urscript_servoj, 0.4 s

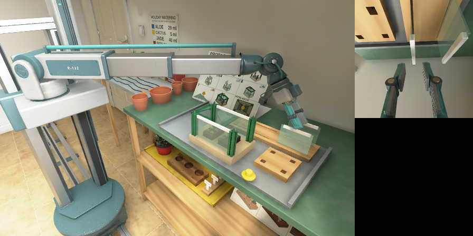R joints -41 90 223 224 -28 -61 48, 876 597 964, 63 0 -78, 0 100 0, 31. Torso joints 656. Base. Camera 1058 -111 1343, -67 56 -49, 66 75 -4
servoj([-0.7186, 1.5650, 0.223, 0.224, -0.4888, -1.0727, 0.8443])
rq_move(173)
set_torso([0.656])
set_base([0.000, 0.000, 0.0000])

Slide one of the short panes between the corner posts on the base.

servoj([-0.7188, 1.5290, 0.223, 0.225, -0.4989, -1.0405, 0.8628])
